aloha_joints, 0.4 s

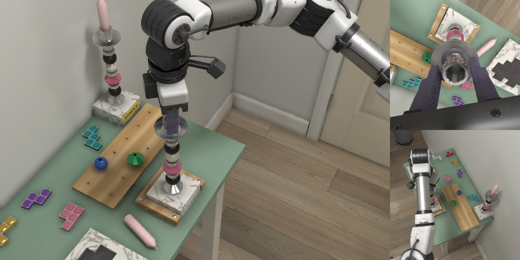R joints 22 108 -75 83 -74 106 -151, 743 201 269, 1 0 -100, -59 81 0, 38. Torso joints 563. Camera 447 782 977, 26 -61 -75, -92 -40 1
[0.389, 1.884, -1.314, 1.445, -1.286, 1.847, -2.630, 0.35, 0.563]

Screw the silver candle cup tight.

[0.389, 1.883, -1.313, 1.445, -1.286, 1.847, -2.629, 0.19, 0.563]
